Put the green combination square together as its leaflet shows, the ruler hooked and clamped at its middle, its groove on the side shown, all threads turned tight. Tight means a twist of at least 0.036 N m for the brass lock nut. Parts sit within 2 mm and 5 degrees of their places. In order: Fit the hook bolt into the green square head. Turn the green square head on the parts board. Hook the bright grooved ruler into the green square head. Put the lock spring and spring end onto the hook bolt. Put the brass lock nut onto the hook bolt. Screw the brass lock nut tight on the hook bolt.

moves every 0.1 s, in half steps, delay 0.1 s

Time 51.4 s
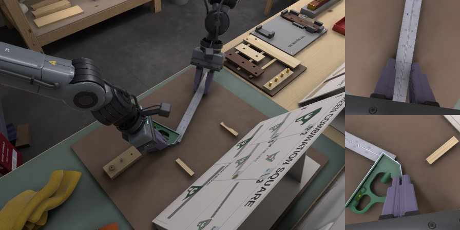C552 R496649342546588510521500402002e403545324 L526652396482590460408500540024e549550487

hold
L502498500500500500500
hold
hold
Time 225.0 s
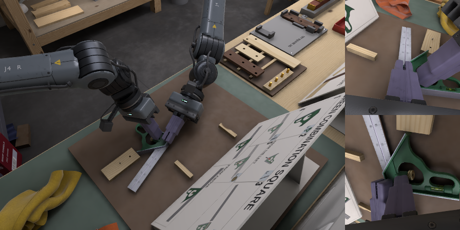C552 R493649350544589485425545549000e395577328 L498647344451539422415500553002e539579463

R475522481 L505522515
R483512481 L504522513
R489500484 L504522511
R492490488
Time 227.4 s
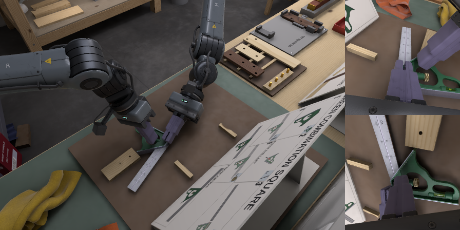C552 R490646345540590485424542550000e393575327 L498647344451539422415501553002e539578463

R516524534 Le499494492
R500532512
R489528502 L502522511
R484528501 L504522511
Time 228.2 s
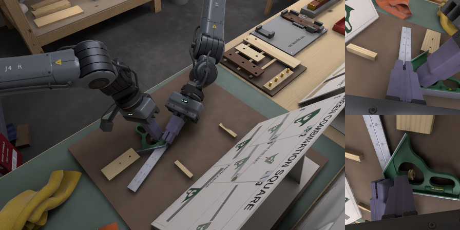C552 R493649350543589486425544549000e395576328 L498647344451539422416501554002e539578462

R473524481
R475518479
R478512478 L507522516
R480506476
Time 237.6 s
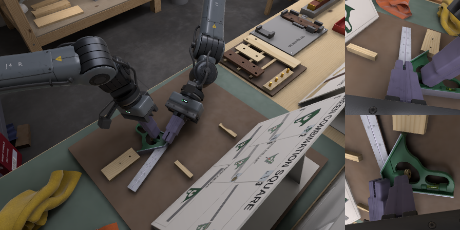C552 R491649351542589484425544550000e396577328 L498647344451540422415501553002e539578463

R477534490 L506522513
R475534483 L505522515
R473534481 L507522516
R477526480 L506522513
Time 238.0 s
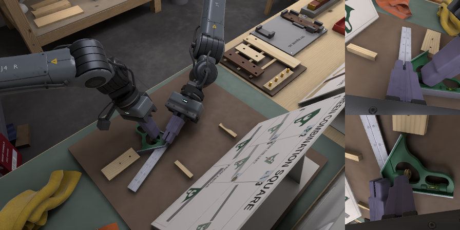C552 R491649350544589486425544550000e393577327 L498647344451539422415501553002e539578462

R483516481e506492499 L504522511
R490504486
R497494493 L502522509
R508490510
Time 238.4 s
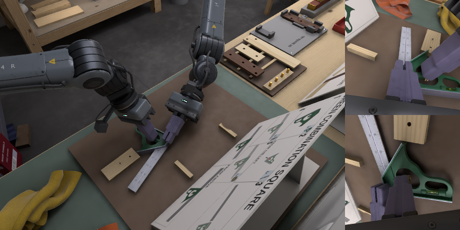C552 R490648348541590485424542550000e394575327 L498647344451539422415501553002e539578463

R511498518
R506516513
R499528508
R491526504 L502522511
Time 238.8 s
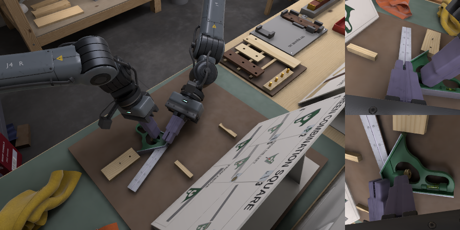C552 R491649351541590485425543550000e397576328 L498647344451540422415501553002e539578462

R486530501
R481532494 L504522513
R476532489
R475534483 L505522515
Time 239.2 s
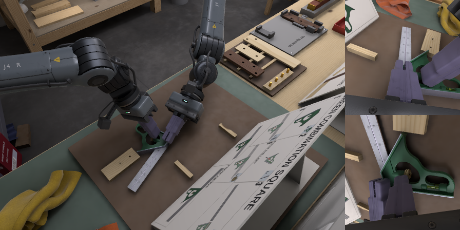C552 R491649351543589485425544550000e395576328 L498647344451539422416501553002e539578462

R471534480 L507522518
R471534478
hold
hold
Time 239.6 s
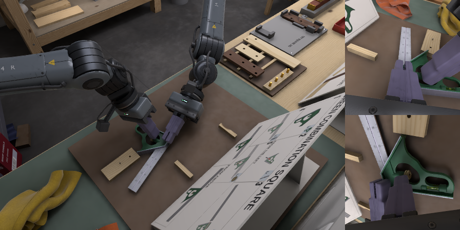C552 R491649350544589487425544550000e393576327 L498647344451539422415501553002e539578463

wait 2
R479528484 L505524515
R482520487 L506522513
R488512488 L504522513
R492506490 L504522511
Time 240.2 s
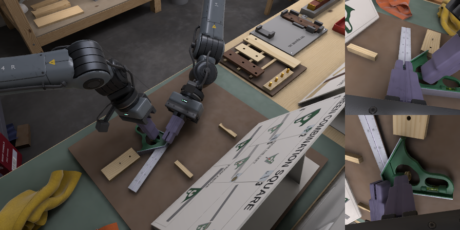C552 R490649349543589486425543550000e393576327 L498647344451539422415501553002e539578463

R496498491 L502522511
R498490491 L501522508
R496486489
R493490484
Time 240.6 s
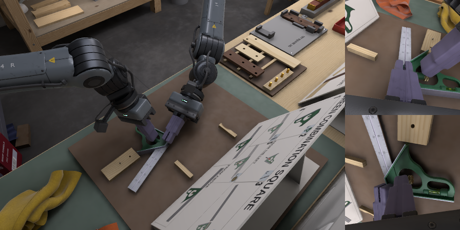C552 R489647347540590485424542550000e394575327 L498647344451539422415501553002e539578463

R494494489
hold
hold
hold
R508506524
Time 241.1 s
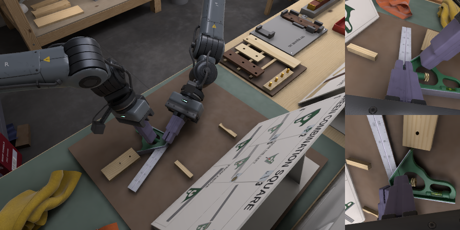C552 R489646345540590485424542550000e393574326 L498647344451539422415501553002e539578463

R517512542
R512524535
R499534514e505510505
R489530502 L502522511
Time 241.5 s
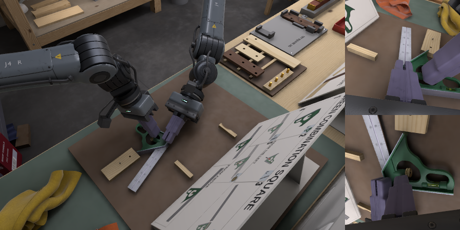C552 R491649351541590485425542550000e397576328 L498647344451540422415501553002e539578463

R484532499
R479534494 L504522513
R476534487
R473534483 L505522515
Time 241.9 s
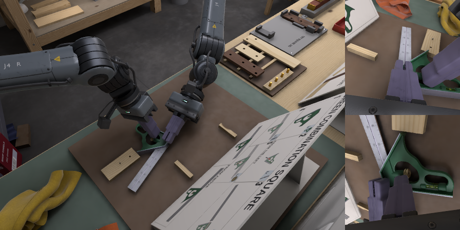C552 R491649351543589485425544550000e395576328 L498647344451540422415501553002e539578463

R471534478
R476526477 L506524513
R483516481 L504524511
R490504486
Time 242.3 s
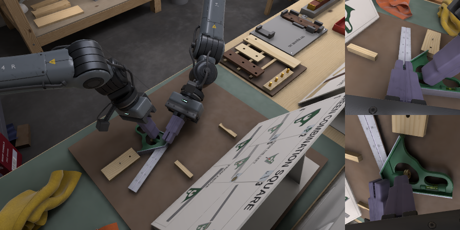C552 R490649350543589486425543550000e394576327 L498647344451539422415501553002e539578463

R501490494 L502524509
R511488508
R511498518
R503516515
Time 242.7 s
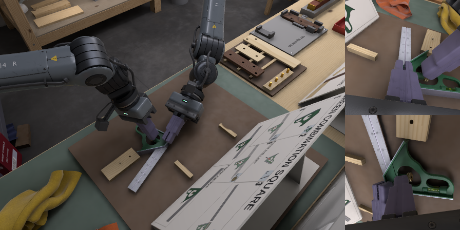C552 R491648350541590485424542550000e397575328 L498647344451539422416501554002e539578462

R496528509
R487526506 L502524511
R479530504
R476532500 L504524513
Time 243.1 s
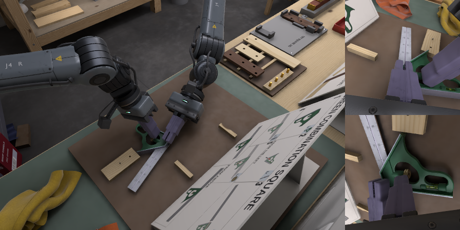C552 R491649351542589484425544550000e395576328 L498647344451539422416501554002e539578463

R471534493
R468534486 L505524515
R467534482
R475526481 L506524513
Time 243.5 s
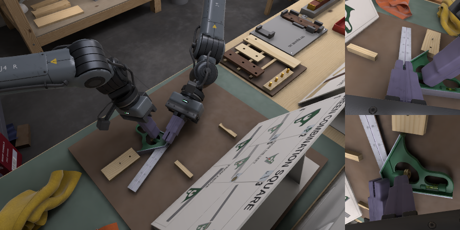C552 R491649350544589486426545550000e393576327 L498647344451539422416501554002e539578463

R485516483 L504524511
R498500489 L502524511
R503490494
R511488508
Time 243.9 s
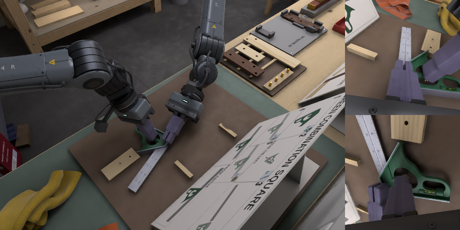C552 R489649348541590486425542550000e394576327 L498647344451539422415501553002e539578463

R511498518 L501524508
R503516515
R496528509
R489526504 L502524511
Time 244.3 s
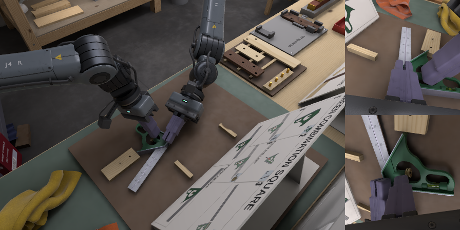C552 R491649351541590485425542550000e397576328 L498647344451539422415501553002e539578463

R484530501
R480532496 L504524513
R476534489
R472534485e486500497 L505524515
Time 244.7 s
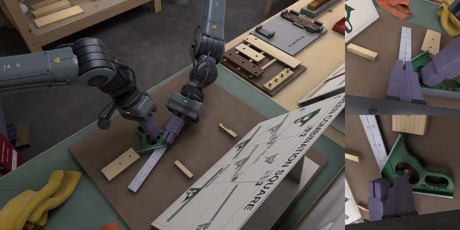C552 R491649351543589485425544550000e394577328 L498647344451539422415501553002e539578463

R471534480
R477526480 L506524513
R483516481 L504524511
R490504486 L502524511
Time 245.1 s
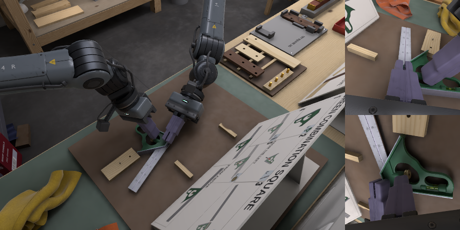C552 R491649350543589487425544550000e394575327 L498647344451539422415501553002e539578462

R497492495
R508488510
R511498518 L501524508
R503516515
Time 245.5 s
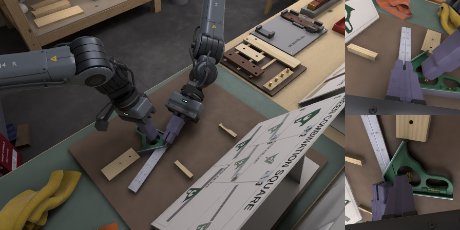C552 R491648350541590485425542550000e397575328 L498647344451539422415501553002e539578463

R496528509
R489526504 L502524511
R481530503
R476532498 L504524513
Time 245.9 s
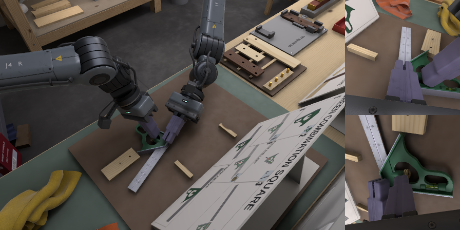C552 R491649351541590484425543550000e396576328 L498647344451539422415501553002e539578463

R471534491
R470534486 L505524515
R469534482
R475526479 L505524515
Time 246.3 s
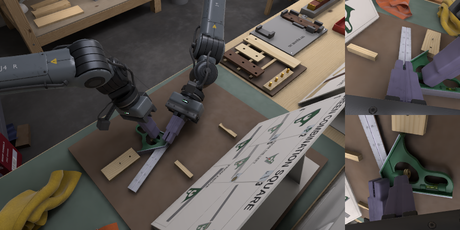C552 R491649351544589486426545550000e393576327 L498647344451539422415501553002e539578462

R483516481 L504524511
R498500487 L502524511
R505488495
R511488508 L501524508
